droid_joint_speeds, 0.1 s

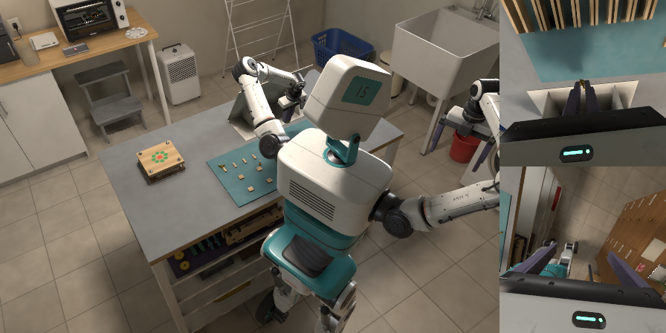R joints -16 138 46 100 140 -98 41, 359 -253 1239, 0 0 -100, 0 -100 0, 128. L joints -33 127 8 101 -79 58 102, 445 497 954, 9 25 -97, -97 25 -3, 12. Torso joints 386. Base. Camera -721 -396 2132, 49 49 -72, 68 -73 -4

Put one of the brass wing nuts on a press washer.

[0.00, 0.00, 0.00, 0.00, 0.00, 0.00, 0.00, 0.00, 1.40, -0.43, -1.21, 0.56, -0.28, 0.24, 0.28, 1.00, 0.000, 0.000, 0.000, 0.00]
